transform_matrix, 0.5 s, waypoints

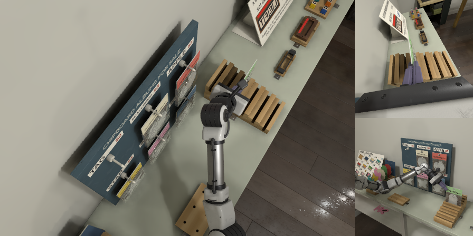R 800 -314 187, 13 -80 -58, -99 -17 0, 1. Base. Camera 606 187 1162, 26 -27 -93, -73 -68 0
matrix: 0.099 -0.986 0.132 0.800 -0.571 -0.165 -0.804 -0.314 0.815 0.004 -0.579 0.187; gripper: 0.001
base: 0.000 0.000 0.000

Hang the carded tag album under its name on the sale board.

matrix: 0.099 -0.986 0.133 0.800 -0.570 -0.165 -0.804 -0.314 0.815 0.004 -0.579 0.213; gripper: 0.000
